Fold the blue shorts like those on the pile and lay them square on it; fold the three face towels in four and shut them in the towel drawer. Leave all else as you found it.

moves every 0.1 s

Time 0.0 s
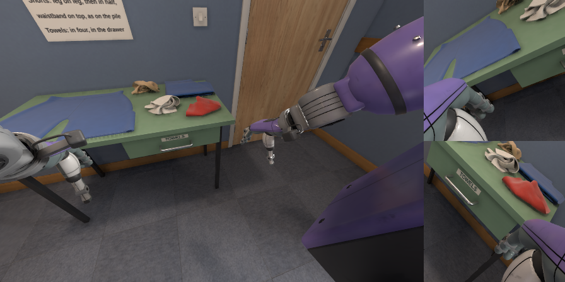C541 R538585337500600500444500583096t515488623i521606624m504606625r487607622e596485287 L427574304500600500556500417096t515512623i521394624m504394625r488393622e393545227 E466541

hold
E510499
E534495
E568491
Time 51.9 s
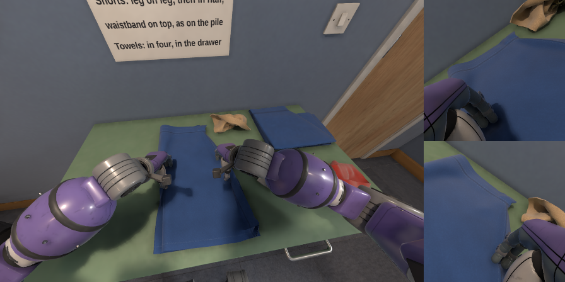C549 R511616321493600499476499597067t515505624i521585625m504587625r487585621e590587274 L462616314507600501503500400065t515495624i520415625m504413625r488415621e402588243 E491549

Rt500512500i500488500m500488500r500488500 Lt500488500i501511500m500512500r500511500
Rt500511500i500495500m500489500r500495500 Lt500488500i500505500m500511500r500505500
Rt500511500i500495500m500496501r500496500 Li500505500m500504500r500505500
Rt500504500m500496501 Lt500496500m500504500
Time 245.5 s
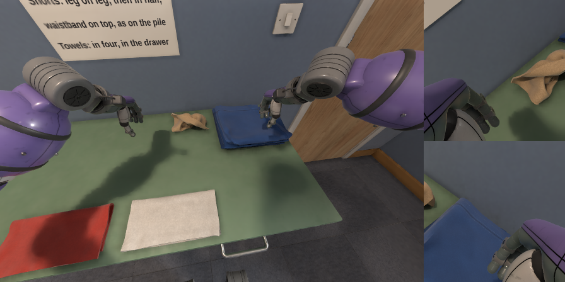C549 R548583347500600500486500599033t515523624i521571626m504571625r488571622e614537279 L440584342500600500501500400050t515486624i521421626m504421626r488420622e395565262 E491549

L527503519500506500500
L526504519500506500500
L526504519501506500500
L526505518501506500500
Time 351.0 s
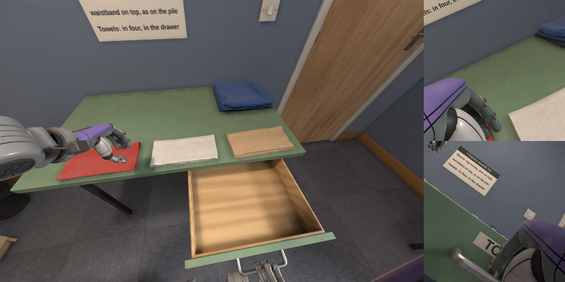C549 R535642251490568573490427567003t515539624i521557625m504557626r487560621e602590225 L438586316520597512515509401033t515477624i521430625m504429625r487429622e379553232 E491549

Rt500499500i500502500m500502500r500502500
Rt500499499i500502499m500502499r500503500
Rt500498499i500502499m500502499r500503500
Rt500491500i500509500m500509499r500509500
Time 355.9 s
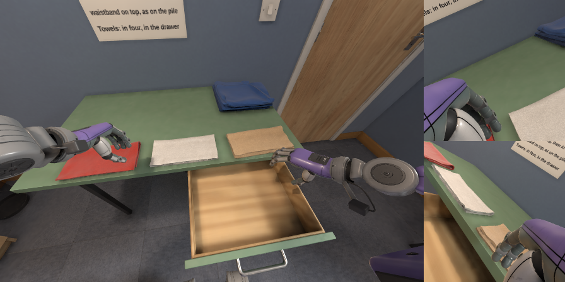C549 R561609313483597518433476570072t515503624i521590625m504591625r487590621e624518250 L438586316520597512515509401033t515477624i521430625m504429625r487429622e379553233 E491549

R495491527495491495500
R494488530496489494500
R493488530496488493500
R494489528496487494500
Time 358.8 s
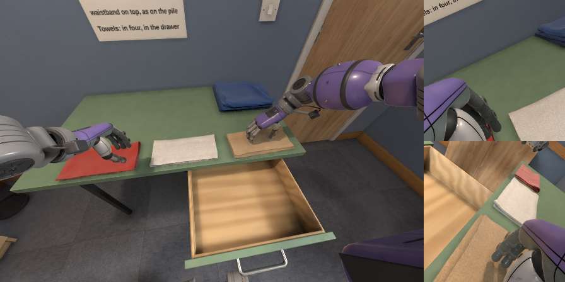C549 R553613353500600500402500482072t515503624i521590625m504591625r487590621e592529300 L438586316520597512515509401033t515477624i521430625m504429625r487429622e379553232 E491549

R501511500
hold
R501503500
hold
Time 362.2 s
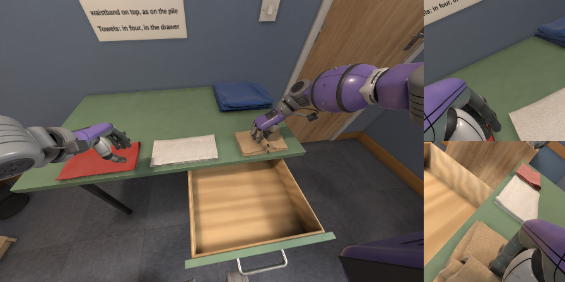C549 R553615354499600501402499482013t514528626i521556626m504556626r488550622e592530300 L438586316520597512515509401033t515477624i521430625m504429625r487429622e379553233 E491549

Rm500493499
Rm500493499r500498499
Rt501511498i499495499m500498499
Rt502519495i499491497m501496497
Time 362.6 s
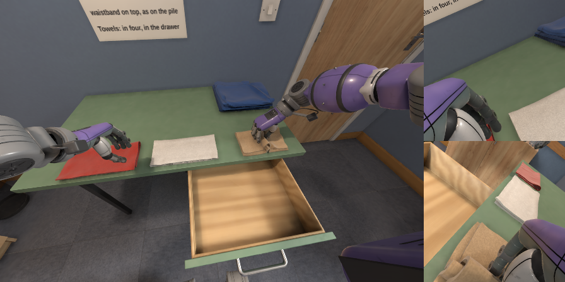C549 R553615353499600501402499482011t514527626i521554626m503552626r488547622e592530300 L438586316520597512515509401033t515477624i521430625m504429625r487429622e379553233 E491549

Rt503526492i499487495m501494496
Rt503528491i499486494m501493496
hold
hold
hold
hold
R501503499
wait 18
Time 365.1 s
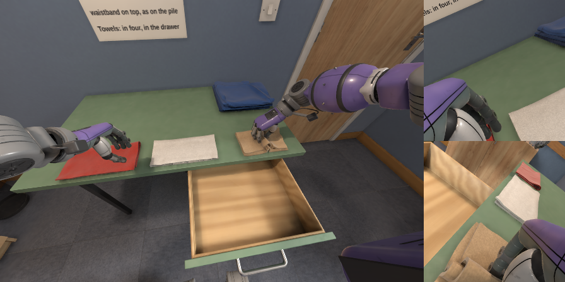C549 R553615354499600501402500482008t514530625i521553626m504553626r488548622e592530300 L438586316520597512515509401033t515477624i521430625m504429625r487429622e379553233 E491549

R501499499
R501495499
R501490499
R500485500
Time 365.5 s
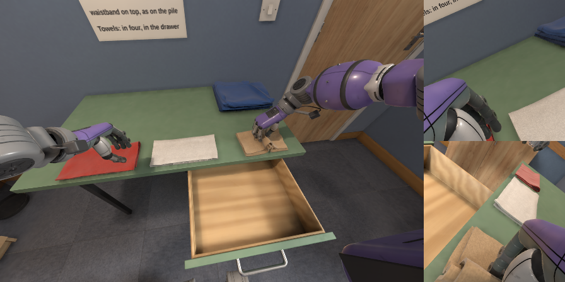C549 R553612353500600500402500482007t514530625i521553626m504553626r488548622e592529300 L438586316520597512515509401033t515477624i521430625m504429625r487429622e379553232 E491549

R500483500e504492497
R499483500e505494496
R500483500
R501483499
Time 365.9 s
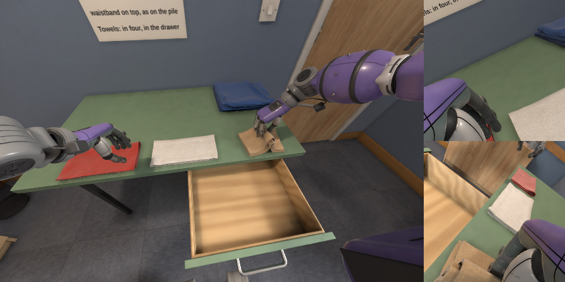C549 R553605353500600500402500482007t514530625i521553626m504553626r488548622e594525298 L438586316520597512515509401033t515477624i521430625m504429625r487429622e379553232 E491549

R501483498
R501484498
R502485497
R502484497
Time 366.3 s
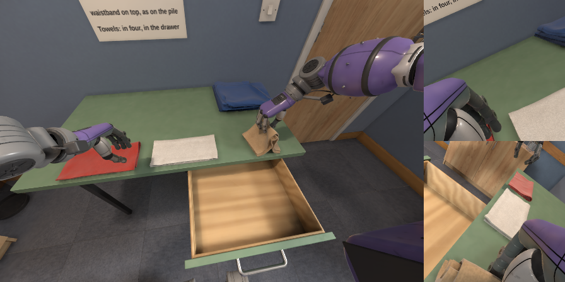C549 R554598352500600500402500482007t514530625i521553626m504553626r488548622e596521296 L438586316520597512515509401033t515477624i521430625m504429625r487429622e379553232 E491549

R503483496
R503484495
R503486495499500499500
R504486493
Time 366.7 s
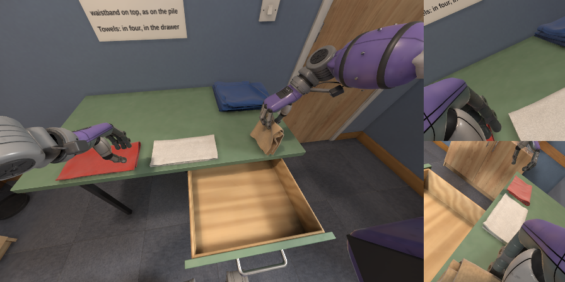C549 R555591350500600500402500482007t514530625i521553626m504553626r488548622e598517293 L438586316520597512515509401033t515477624i521430625m504429625r487429622e379553232 E491549

R506487491500501499500
R507488490501501498500
R507490490500501497500
R507492490
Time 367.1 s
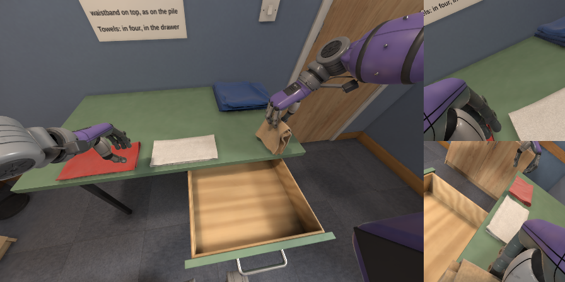C549 R558586346503600500401503484008t514530625i521552626m504553626r488548622e602513289 L438586316520597512515509401033t515477624i521430625m504429625r487429622e379553232 E491549

R507493491500501498500m500492497
R505495493
R502497496500500499500i499487495
hold
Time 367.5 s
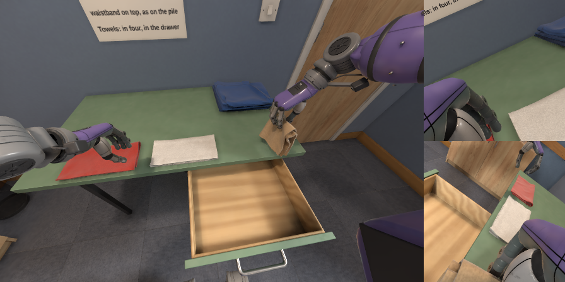C549 R560584343505600501401505484007t514530625i521552626m503552626r488548622e605512285 L438586316520597512515509401033t515477624i521430625m504429625r487429622e379553232 E491549

Rt503526491
Ri498487495m501492496
Rt503527491
hold
Ri499486494
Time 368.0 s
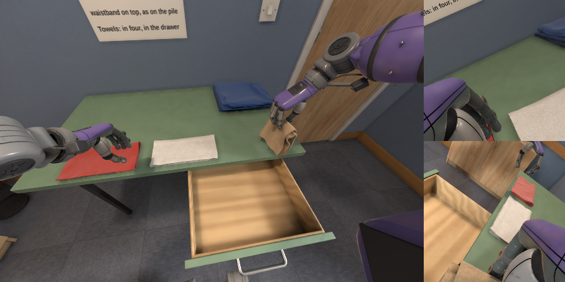C549 R560584343505600501401505484007t513530625i521552626m503552626r488547622e605512286 L438586316520597512515509401033t515477624i521430625m504429625r487429622e379553232 E491549

hold
Rm501491496
hold
hold
hold
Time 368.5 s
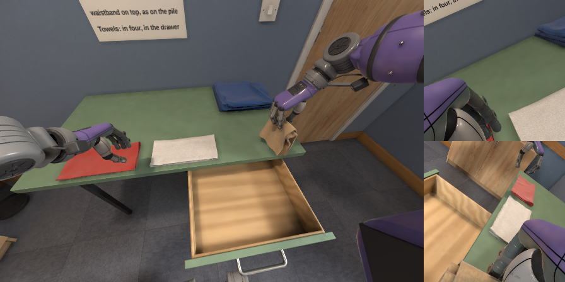C549 R560584343505600501401505484007t514530625i521551626m503552626r488547622e605512286 L438586316520597512515509401033t515477624i521430625m504429625r487429622e379553232 E491549

hold
R502500495
R505500490
R508500484500501499500
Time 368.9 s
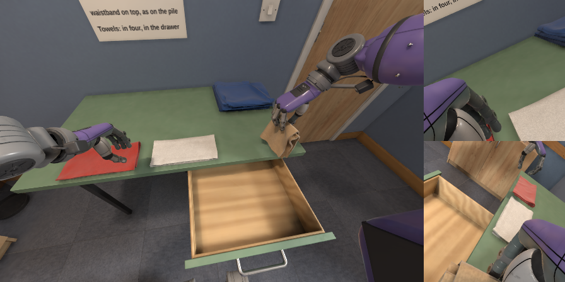C549 R561584340505600501401505484007t514530625i521551626m503552626r488547622e606512284 L438586316520597512515509401033t515477624i521430625m504429625r487429622e379553232 E491549

R510500480e516504482
R512501479500500499500
R513501479500500498500
R513501479500501498500
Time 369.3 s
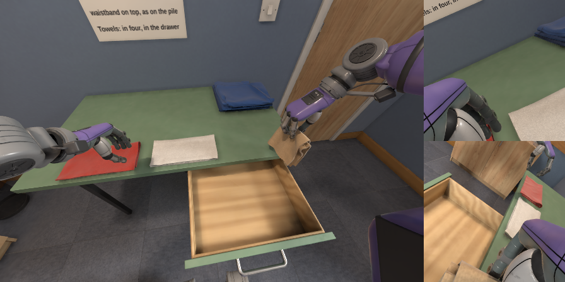C549 R567585331508600501401508485007t514530625i521551626m503552626r488547622e613513275 L438586316520597512515509401033t515477624i521430625m504429625r487429622e379553232 E491549

R514502480500501498500
R515503482500500497500
R516503482500500497500
R517504484500500497500
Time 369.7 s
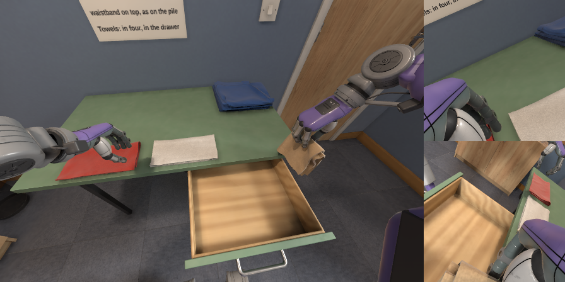C549 R574586323511599502402511486007t514529626i521551626m503552626r488547622e620518265 L438586316520597512515509401033t515477624i521430625m504429625r487429622e379553232 E491549

R519505486500500496500
R520507490500500496500
R520510493500500497500
R519512496500500496500
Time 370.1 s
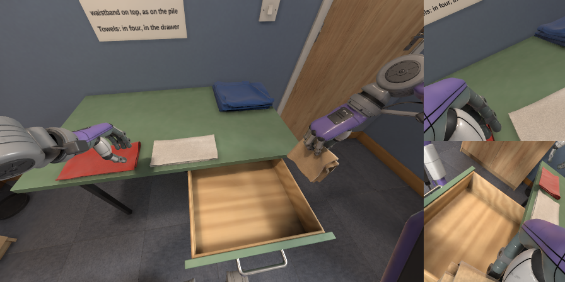C549 R582590319516599502402516486007t514529626i521551626m503551626r488547621e623525258 L438586316520597512515509401033t515477624i521430625m504429625r487429622e379553232 E491549

R518514497501500496500
R517516497501500496500
R515518497500500496500
R510520498500500495500
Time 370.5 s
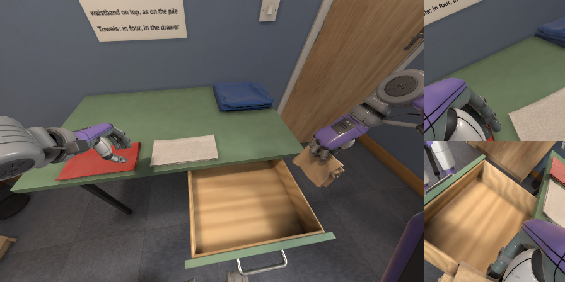C549 R590597317522598503403522486007t514529626i521550625m503551626r488547621e625530255 L438586316520597512515509401033t515477624i521430625m504429625r487429622e379553232 E491549

R505523500501500495500
R501524500501500495500
R500525500501500495500e497494510
R499525500501500494500
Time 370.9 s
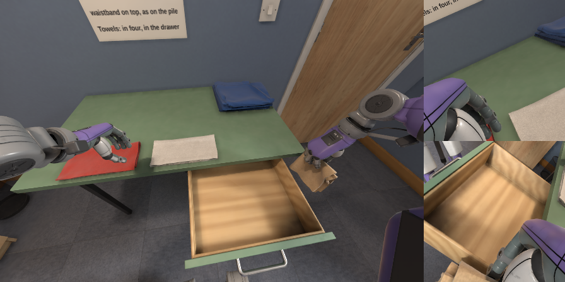C549 R591608317529596504405529487007t514529626i521550625m503551625r488547621e623527259 L438586316520597512515509401033t515477624i521430625m504429625r487429622e379553232 E491549

R498523500501500494500
R491519499502500492500
R483514498502500491500t504529490
R478510497502500492500
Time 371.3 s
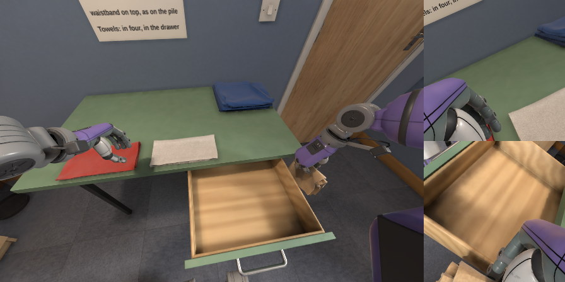C549 R586615317541591506410541487007t514529626i521550625m503551625r488547621e620522267 L438586316520597512515509401033t515477624i521430625m504429625r487429622e379553233 E491549

R476507496501500494500
R476506496501500494500
R476506496501500494500
R476508496501500494500
